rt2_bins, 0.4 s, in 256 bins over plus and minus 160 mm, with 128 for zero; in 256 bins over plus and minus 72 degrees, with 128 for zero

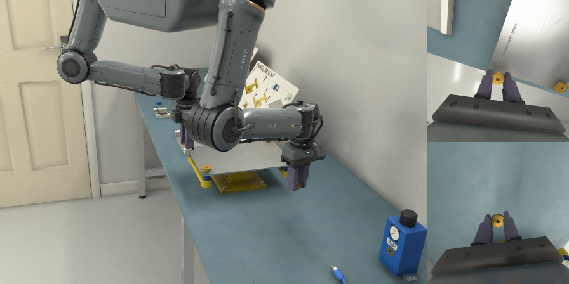R 269 -242 94, 0 0 -100, -98 22 0, 26. L 187 130 125, 1 0 -100, -32 -95 0, 25. Base. Camera -693 -855 708, 65 64 -40, 71 -70 2

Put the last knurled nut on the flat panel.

0 146 148 138 128 128 205 255 128 128 128 128 128 128 254 128 128 128
